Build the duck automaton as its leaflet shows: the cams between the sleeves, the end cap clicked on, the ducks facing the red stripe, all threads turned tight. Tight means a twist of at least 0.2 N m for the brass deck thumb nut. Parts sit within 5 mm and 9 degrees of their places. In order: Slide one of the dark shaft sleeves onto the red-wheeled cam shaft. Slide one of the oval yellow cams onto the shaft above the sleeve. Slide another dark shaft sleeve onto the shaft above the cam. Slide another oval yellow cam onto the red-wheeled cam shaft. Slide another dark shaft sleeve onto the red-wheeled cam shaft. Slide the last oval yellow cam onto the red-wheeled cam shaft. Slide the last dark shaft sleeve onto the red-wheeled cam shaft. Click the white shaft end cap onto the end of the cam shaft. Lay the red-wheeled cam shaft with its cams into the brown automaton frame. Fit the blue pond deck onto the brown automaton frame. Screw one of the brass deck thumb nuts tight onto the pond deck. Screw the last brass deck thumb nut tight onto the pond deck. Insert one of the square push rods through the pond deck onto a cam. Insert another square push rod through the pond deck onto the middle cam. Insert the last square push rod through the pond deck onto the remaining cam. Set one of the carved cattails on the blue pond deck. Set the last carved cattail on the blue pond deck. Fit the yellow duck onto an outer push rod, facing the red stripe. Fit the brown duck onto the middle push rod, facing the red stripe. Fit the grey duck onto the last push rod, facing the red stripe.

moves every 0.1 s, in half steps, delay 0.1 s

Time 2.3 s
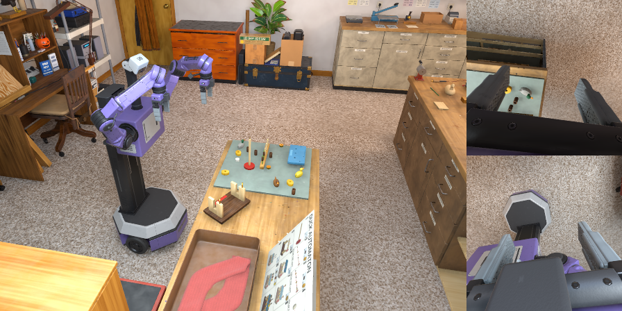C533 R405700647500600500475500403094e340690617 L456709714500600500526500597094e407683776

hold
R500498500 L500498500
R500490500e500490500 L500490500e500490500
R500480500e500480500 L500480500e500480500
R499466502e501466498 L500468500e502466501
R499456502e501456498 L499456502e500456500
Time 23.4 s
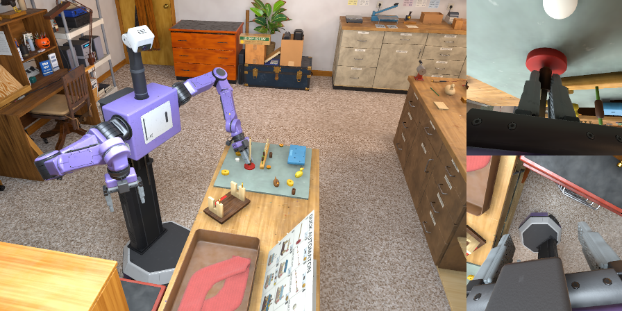C533 R405697476500600500409500458094e333675504 L517768639542581458571499570017e472681731

hold
hold
L500500500500502500515
hold
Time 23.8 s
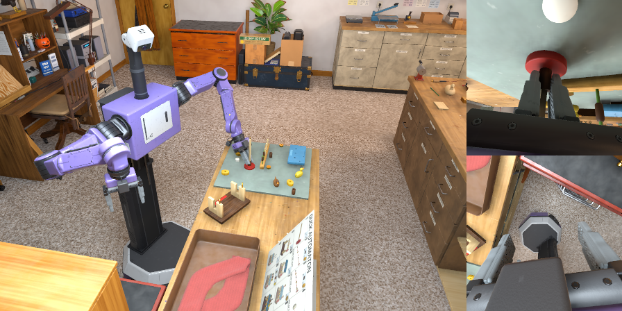C533 R405697476500600500409500458094e333675504 L517768639542581458572499570031e472681731

hold
hold
L498496503500498500500
L492480514
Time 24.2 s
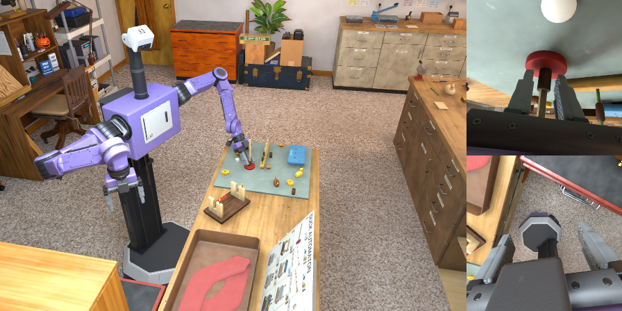C533 R405697476500600500409500458094e333675504 L517768639541581458572499569032e472681731

L480458520
L472426524497502500500
L469398522497506500517e384614546
L479378519500512500500e419570525
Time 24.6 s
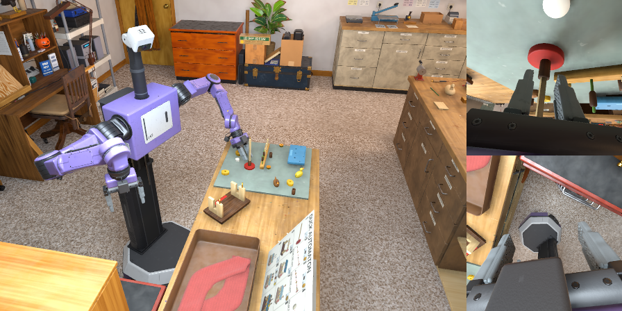C533 R405697476500600500409500458094e333675504 L513757642541580457572500569048e455698741

L491368508503516500500e466526509
L510364493503518500500
L529370477500520500500
L557394460500522500500
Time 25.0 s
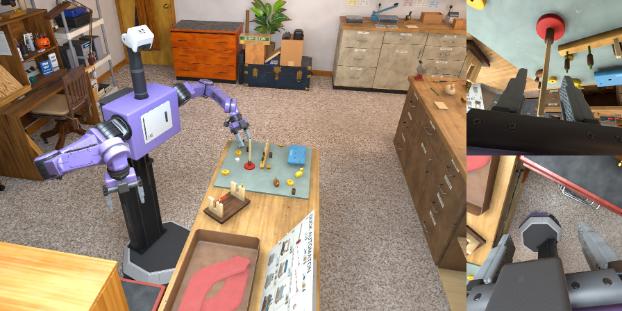C533 R405697476500600500409500458094e333675504 L513735642537581454579500562049e453699741

L583422445500522500500
L603456432500524500500
L613478425500524500500
L617494423500524500500
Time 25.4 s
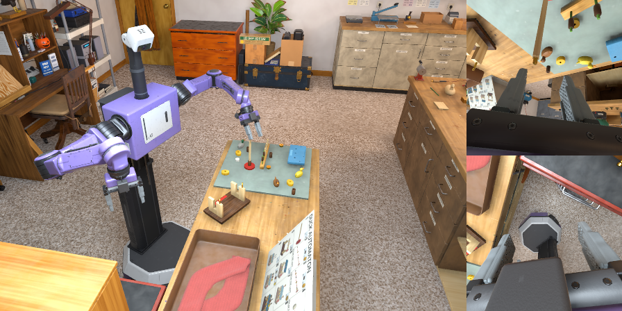C533 R405697476500600500409500458094e333675504 L528725632529581449586500550049e470678733

L617500423500524500500
L617514423500524497500e581448381
L613530425500524497500
L601560431498524499500
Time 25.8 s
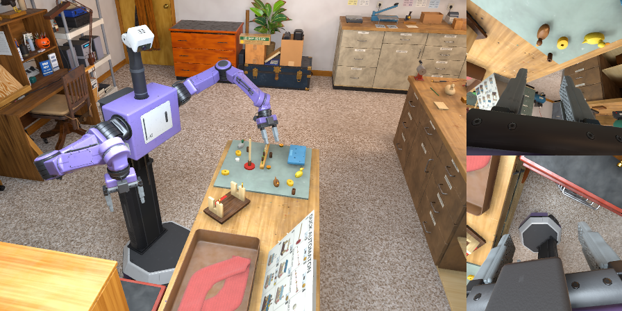C533 R405697476500600500409500458094e333675504 L548726619522581446593500537049e484665713

L590584439498522499500
L571608451498520499500
L559620461498518499500
L544622471500516497500
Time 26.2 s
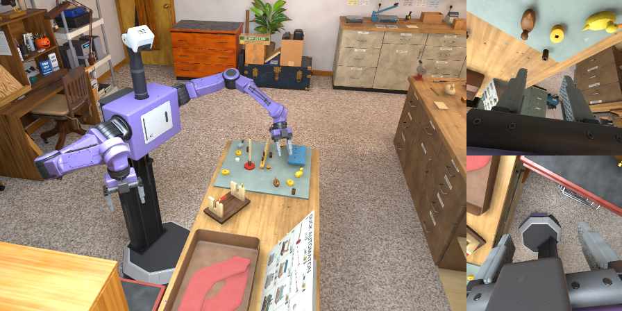C533 R405697476500600500409500458094e333675504 L561741609514581443597501525049e493674695

L537612477500512497500
L524594481
L516574485500504500500
L507546490
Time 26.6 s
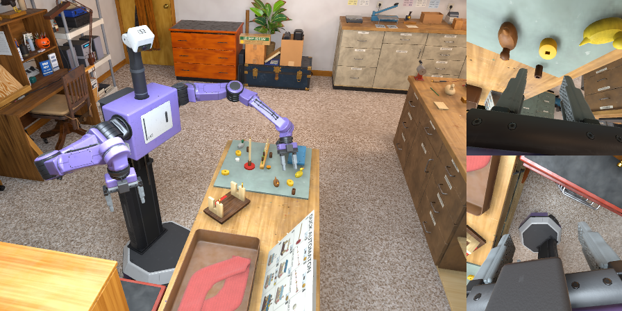C533 R405697476500600500409500458094e333675504 L566758605511581442598500519049e496685684

L502524497
hold
hold
hold
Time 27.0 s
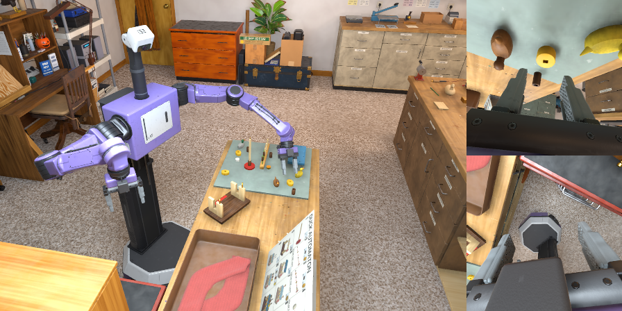C533 R405697476500600500409500458094e333675504 L567761605511581442598500519049e496687682

hold
L502516494
L502532487
L503546480500502500500
L504550481
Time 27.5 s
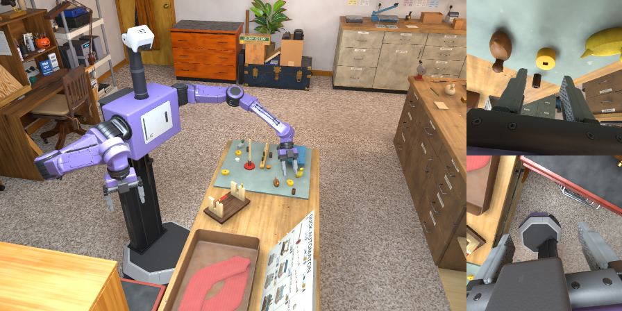C533 R405697476500600500409500458094e333675504 L567764604511581442598500519049e496690679

L503546482
L502536487
L500522493
hold
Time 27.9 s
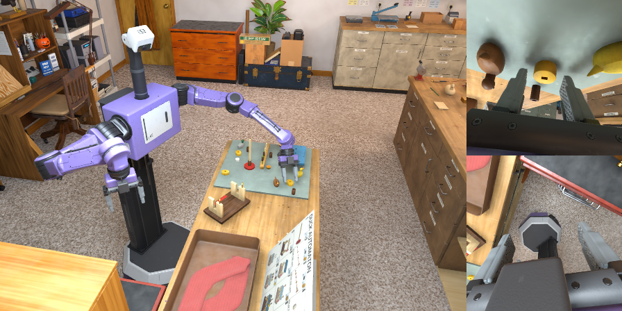C533 R405697476500600500409500458094e333675504 L567771601510581442598500518049e495695673

hold
L500500500500500500460
L500500500500500500460
L500500500500500500460
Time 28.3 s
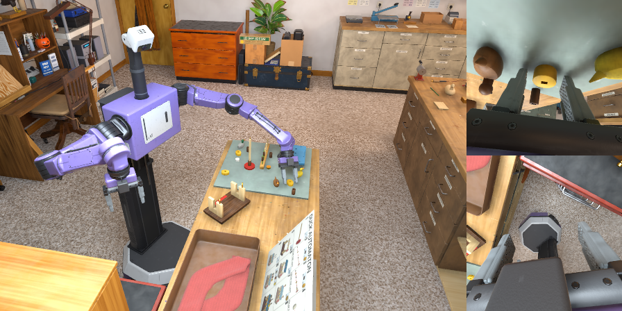C533 R405697476500600500409500458094e333675504 L567772601510581442598500518032e495696673

L500500500500500500490
L500500500500500500490
L500500500500500500490
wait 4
L497480500
L494458505
L477434518501496498500e506442572
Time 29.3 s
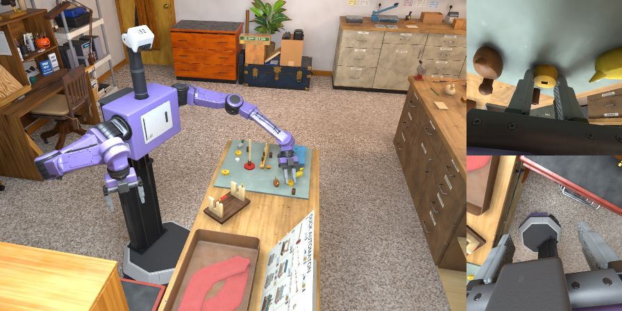C533 R405697476500600500409500458094e333675504 L567769601511581442598500518031e496693674

L458422533500494500500e501424600
L437412548500490500500e489410619
L426408557499488502500e476408619
L416408560499486502500e462410619
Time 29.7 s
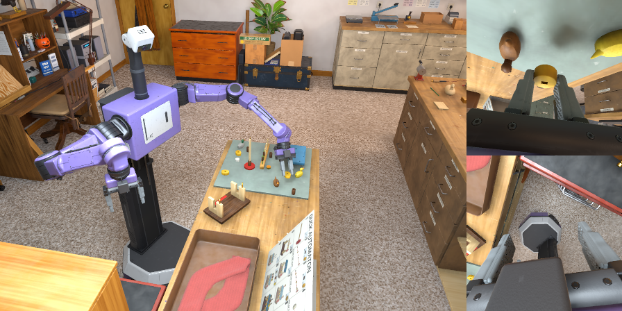C533 R405697476500600500409500458094e333675504 L560757606514581443598499522031e494679692

L412412562499484502500e451426616
L410414565500484503500e441438613
L408418567500482503500e434462613
L407420568502482501500
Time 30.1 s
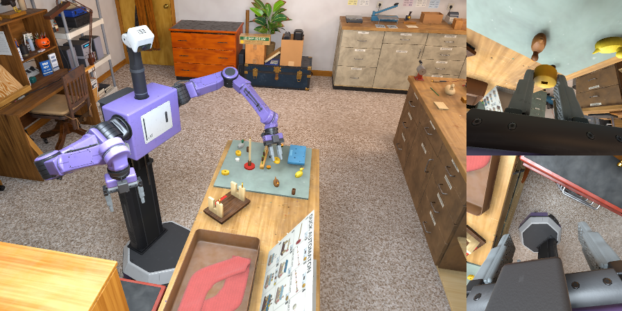C533 R405697476500600500409500458094e333675504 L546742617519581444595499531031e485668712

L408422567502482501500
L410424565502484501500
L414426563502486501500
L424438556500488500500
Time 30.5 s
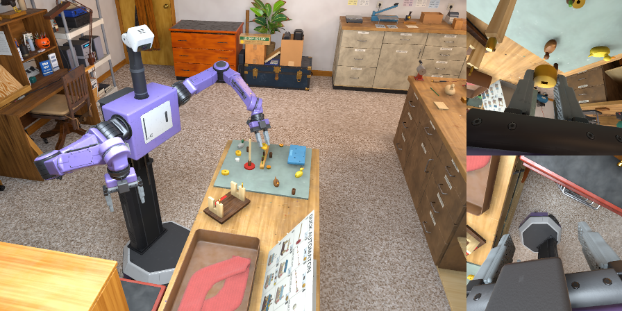C533 R405697476500600500409500458094e333675504 L531729628525581446591499541031e472674731

L435450547500490500500
L449464539
L459478532502496501500
L473498523
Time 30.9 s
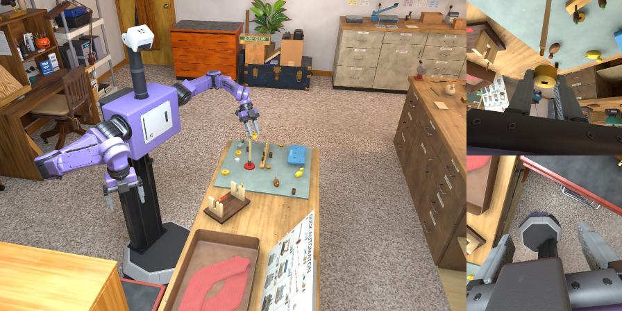C533 R405697476500600500409500458094e333675504 L520720636528580447589499546031e463691738

L485516514
L494520505
hold
hold
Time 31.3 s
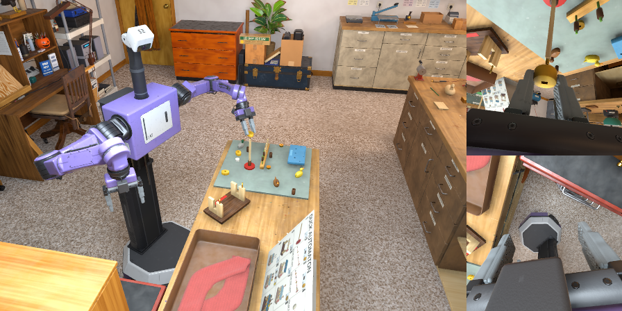C533 R405697476500600500409500458094e333675504 L517722638528581448589500546031e461694738

hold
hold
L502508501
L503518500
L503526500
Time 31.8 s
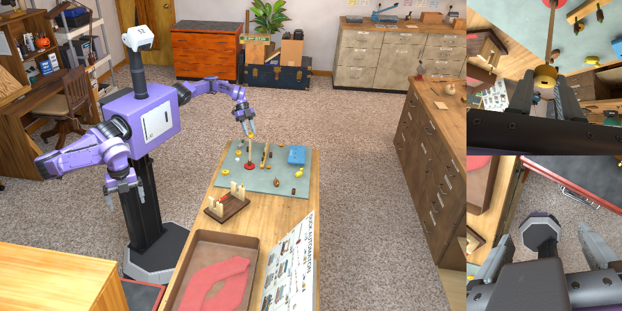C533 R405697476500600500409500458094e333675504 L517723638528581448589499546031e461695738

L502526501
L500526500
L499522502
L500516500
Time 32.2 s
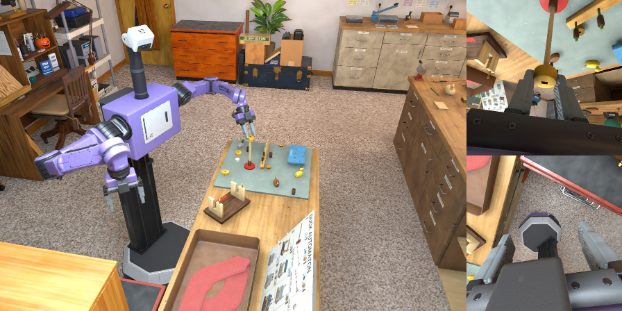C533 R405697476500600500409500458094e333675504 L517728638528581448589499546031e460696739

hold
hold
hold
hold
L500524500
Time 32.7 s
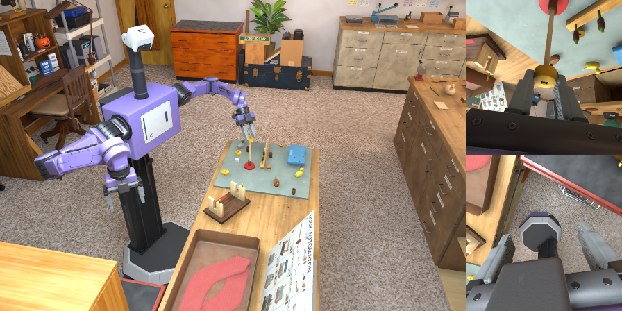C533 R405697476500600500409500458094e333675504 L517729638528581448589499546031e460696739

L500550500
L499576502
L499584502
L499588502
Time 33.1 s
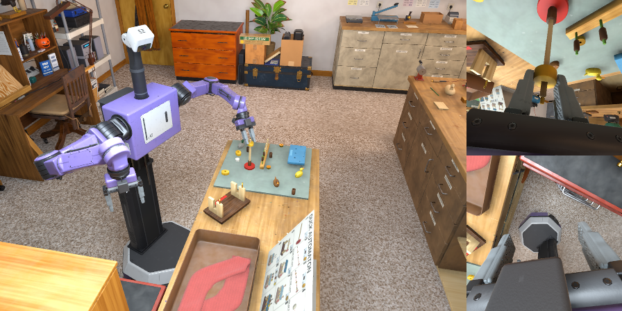C533 R405697476500600500409500458094e333675504 L517739638528581448589500546031e459697739

L500590500
L500588500
L500586500
L500570500
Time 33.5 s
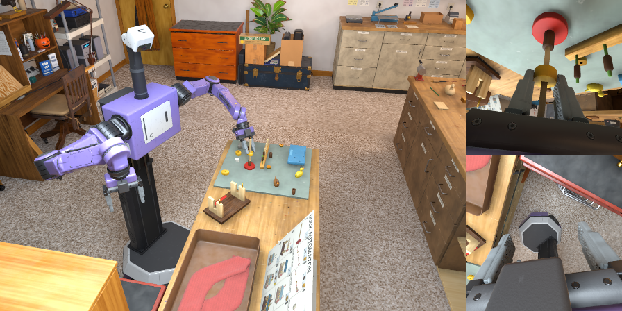C533 R405697476500600500409500458094e333675504 L517754638528581448589500546031e461694738

L500552503
L499528502
L499514502
hold
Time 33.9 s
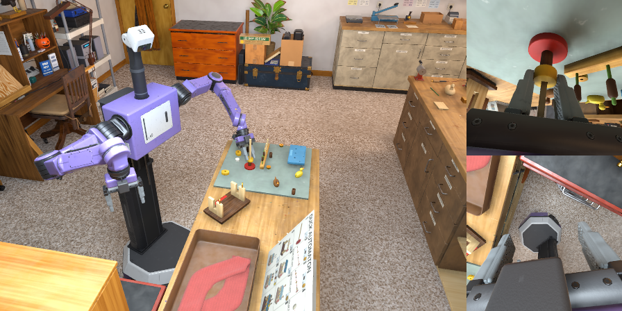C533 R405697476500600500409500458094e333675504 L517761638528581448589499546031e465689737

hold
hold
L500500500499500502515
hold
hold
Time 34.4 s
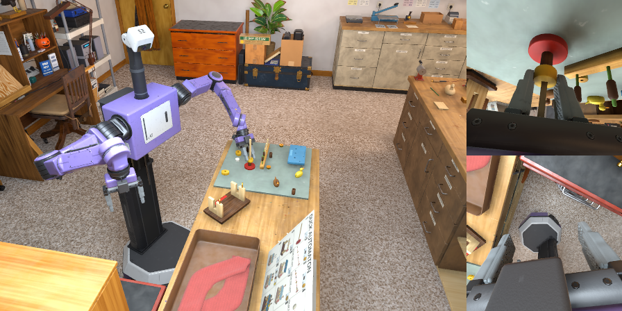C533 R405697476500600500409500458094e333675504 L517761638527581448589500546044e465689737

hold
L499496502
L493480510
L487464525e428594524
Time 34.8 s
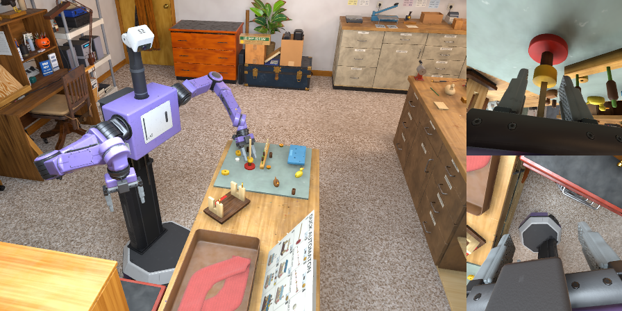C533 R405697476500600500409500458094e333675504 L517761638527581447589500546046e463692738

L482452554500502500500e397606528
L482454584501506498490e382592525
L487472612503512500500e379572519
L493494627503518500500e387556511
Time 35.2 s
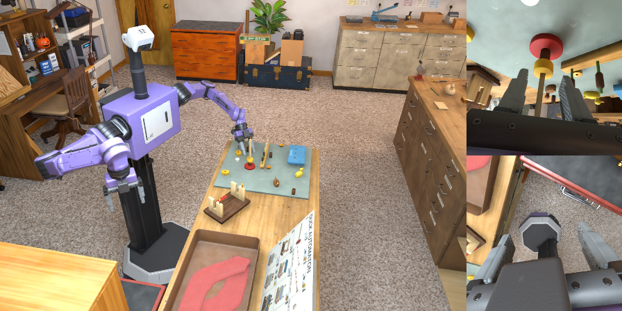C533 R405697476500600500409500458094e333675504 L514754647526580447590500545036e444708742

L497510635502522501500e404538506
L500516634500522500500e422526502
L498516623500520500500e440514500
L499518606500516500500e458510499
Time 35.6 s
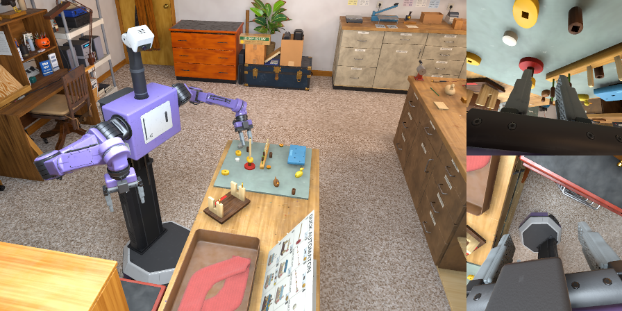C533 R405697476500600500409500458094e333675504 L514755670520581445594500534036e429714743

L501524573502512501500e478506499
L505532541
L504526515
hold
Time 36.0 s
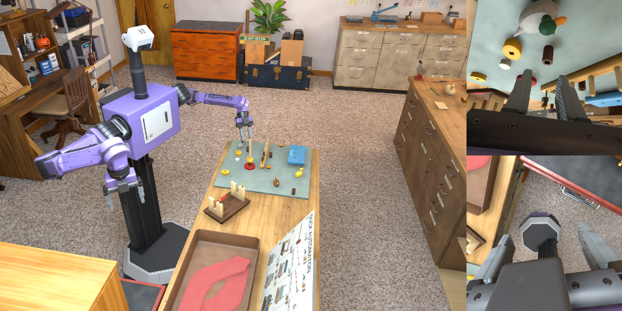C533 R405697476500600500409500458094e333675504 L514759682516581443596500527036e427715742

hold
hold
L502514494
L505532486
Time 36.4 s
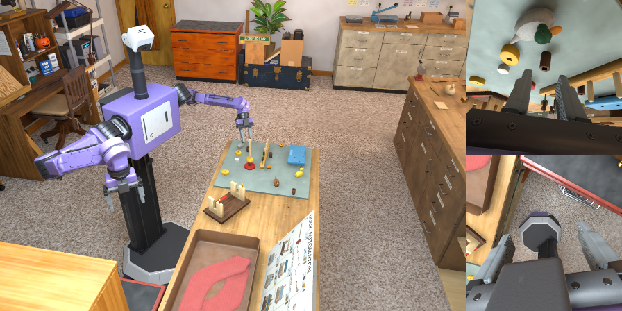C533 R405697476500600500409500458094e333675504 L514760682516581444596500527036e427715742

L507546480
L507550480e510518490
L505544484
L502534487
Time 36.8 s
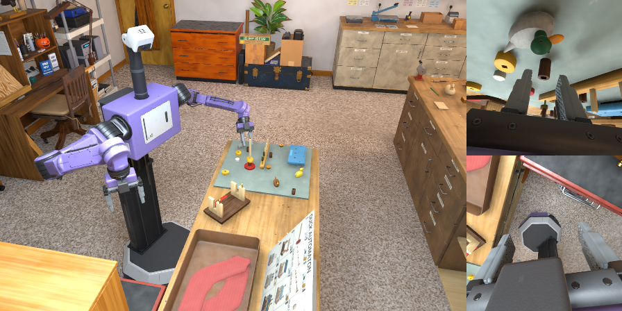C533 R405697476500600500409500458094e333675504 L515767679516581444596500527036e429718741

L502520491
hold
hold
L500500500498500499464
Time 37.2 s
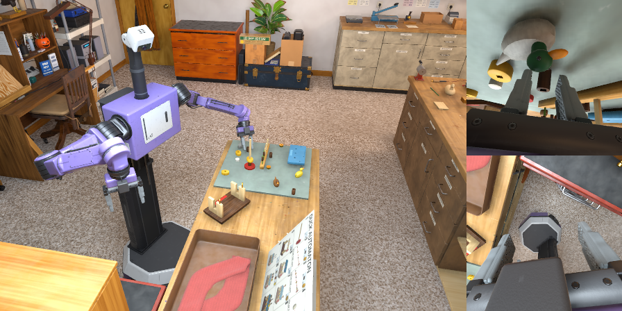C533 R405697476500600500409500458094e333675504 L515771677516581444596500527036e430718741

hold
hold
hold
hold
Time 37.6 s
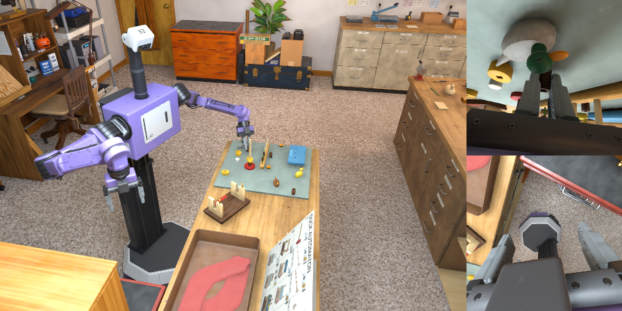C533 R405697476500600500409500458094e333675504 L515771677516581443596500527017e429719741

hold
L501482498
L501460496
L501436481e510480510
L501422466500498500500e517478510
L501406448500496500500e528474509
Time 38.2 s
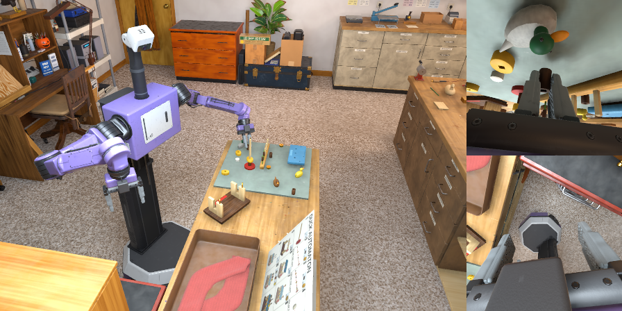C533 R405697476500600500409500458094e333675504 L516764676516581443596500528017e431716742

L502398437500494500500e540468510
L502392430500492500500e548462509
L503392425500492500500e558460506
L503392422498492499500
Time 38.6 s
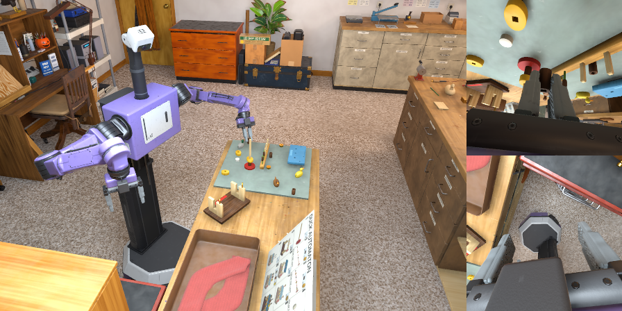C533 R405697476500600500409500458094e333675504 L516747665519581444595499531017e438710743

L501396421498492499500
L501404421497492500500
L503412422
L502426430500494500500
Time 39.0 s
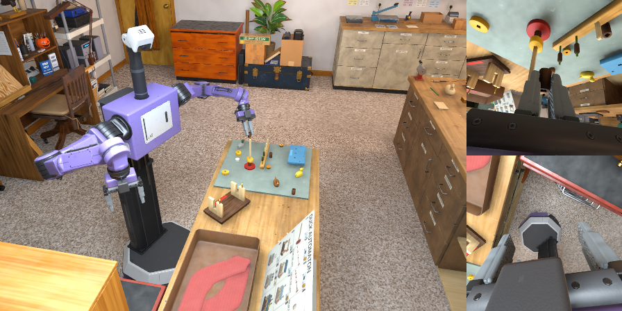C533 R405697476500600500409500458094e333675504 L516730652522581445593499536017e450700743

L502442437
L501460448
L501472458498498499500
L500494473
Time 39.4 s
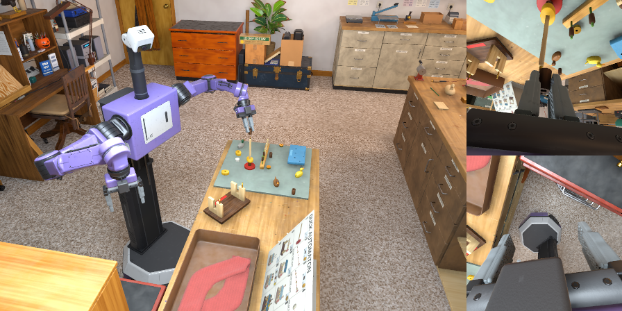C533 R405697476500600500409500458094e333675504 L516720642523581446593499538017e459691740

L501512486
L501518496
hold
hold
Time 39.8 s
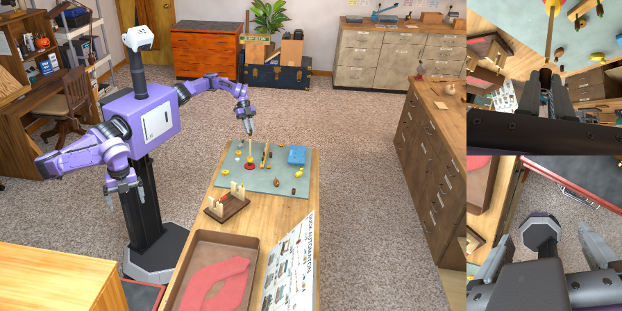C533 R405697476500600500409500458094e333675504 L517721639523581446592499538017e460690739

hold
hold
L501506498500504500500
L502514497499508502500
L502518497
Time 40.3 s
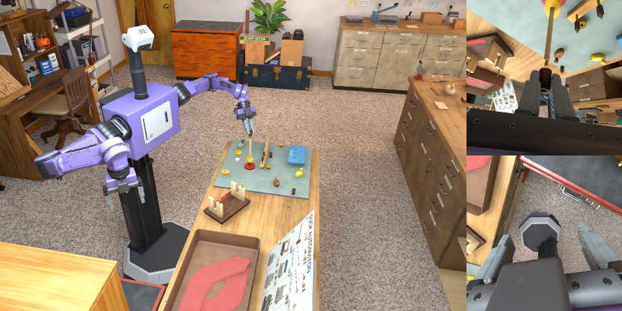C533 R405697476500600500409500458094e333675504 L517722639522581445593499537017e461690739

L501520498
L498520499
L497520500
L499518502
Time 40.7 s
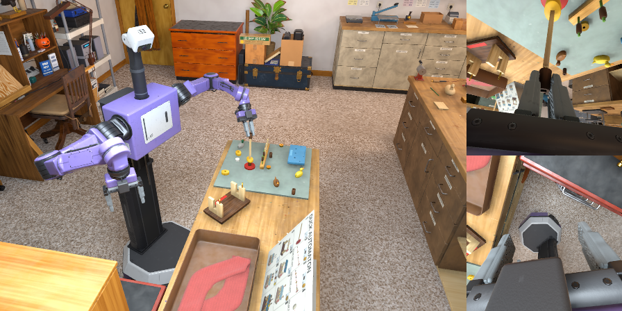C533 R405697476500600500409500458094e333675504 L517726638521580444594500535017e461690739

L500516500
L500512500
hold
hold
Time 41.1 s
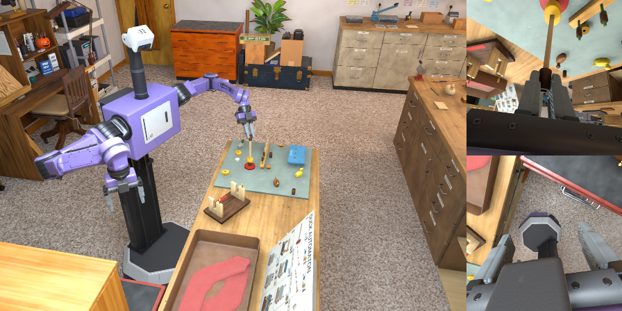C533 R405697476500600500409500458094e333675504 L517728638521580444594500535017e460691740

hold
L500522500
L500544500
L500566500
L502576501
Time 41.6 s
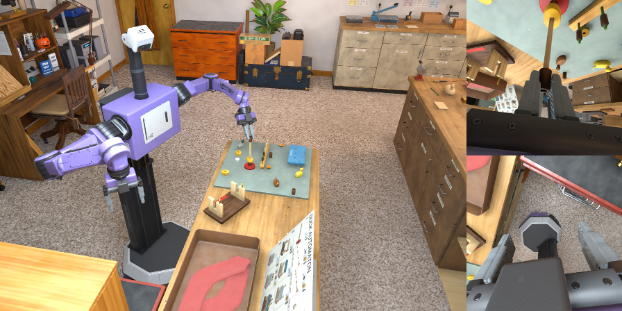C533 R405697476500600500409500458094e333675504 L517732638521580444594500535017e460691740

L502580501
L500582500
L499578502
L497574500
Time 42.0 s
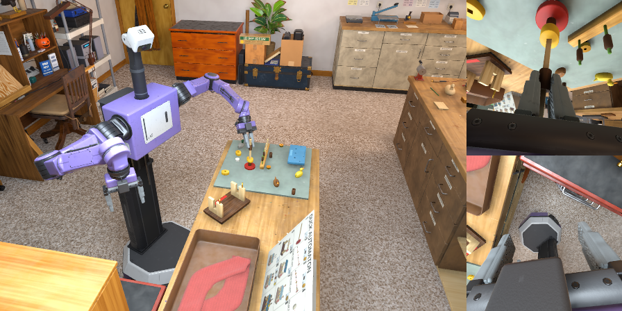C533 R405697476500600500409500458094e333675504 L517746638521580444594500535017e461690739

L499560502
L499544502
L500524500
hold
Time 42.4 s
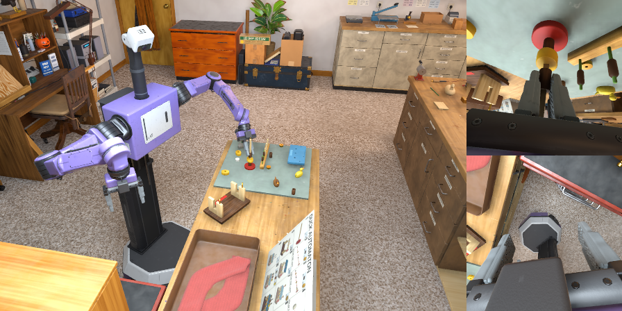C533 R405697476500600500409500458094e333675504 L517756638521580444594500535017e463689738

hold
hold
L500500500500500500515
hold
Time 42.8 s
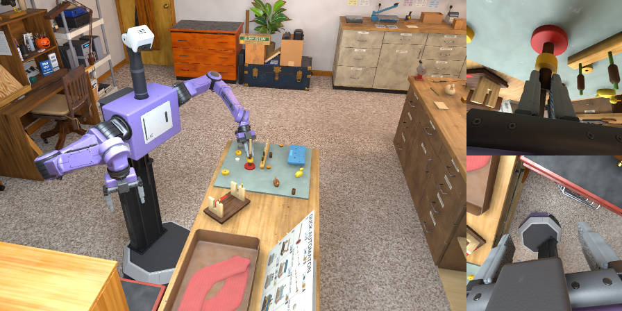C533 R405697476500600500409500458094e333675504 L517756638521580444594500535028e463689738

hold
hold
L499496502
L496482512
L491466526500500500517
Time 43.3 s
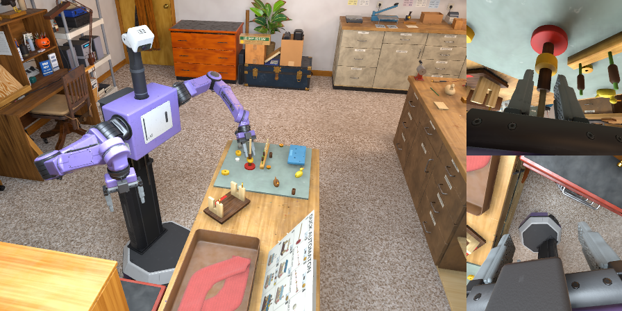C533 R405697476500600500409500458094e333675504 L517756639521580444594500535032e462689738

L479456549
L468460571
L456482589500498500500e371582529
L449510602e357574521
